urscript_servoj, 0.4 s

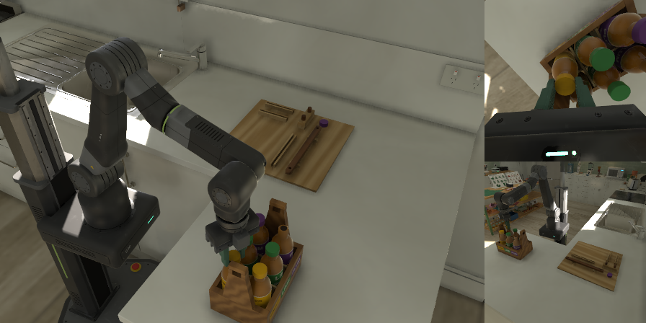R joints 10 31 73 0 76 25, 563 -150 1088, 0 1 -100, 56 83 0, 32. Torso joints 475. Camera 827 -724 1924, -29 70 -65, 92 39 0
servoj([0.1674, 0.5488, 1.2655, 0.0068, 1.3291, 0.4281])
rq_move(181)
set_torso([0.475])

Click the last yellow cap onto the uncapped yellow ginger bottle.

servoj([0.1682, 0.5470, 1.2633, 0.0067, 1.3317, 0.4275])
rq_move(202)
